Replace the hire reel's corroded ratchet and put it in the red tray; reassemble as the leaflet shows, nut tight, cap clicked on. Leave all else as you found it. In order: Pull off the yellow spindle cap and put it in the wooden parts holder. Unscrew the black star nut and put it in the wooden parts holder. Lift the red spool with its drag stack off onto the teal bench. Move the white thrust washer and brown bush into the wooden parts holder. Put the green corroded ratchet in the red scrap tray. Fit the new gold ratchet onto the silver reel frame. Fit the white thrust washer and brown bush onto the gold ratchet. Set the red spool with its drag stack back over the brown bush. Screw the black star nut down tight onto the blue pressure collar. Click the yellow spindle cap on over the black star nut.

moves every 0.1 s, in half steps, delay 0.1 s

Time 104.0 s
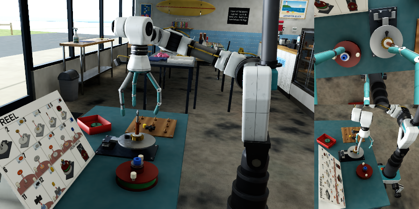C517 R489577489500600501570499572128t500429699i561535700m439535699e520518570

R508580391499496502500
R507598410
R506608436
R505610457499498502500
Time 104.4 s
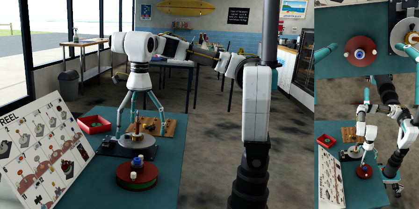C517 R490590469500600501568500573160t500413699i575543700m426543699e515523554

R503592478
R502568490
R501536496
R501516498500498500500
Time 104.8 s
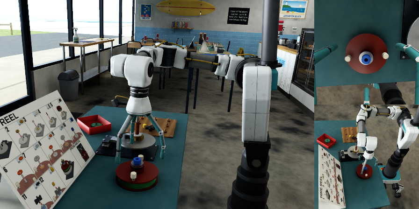C517 R491607464500600500568500573160t500413699i575543700m426543699e513532550

hold
hold
hold
R501510498
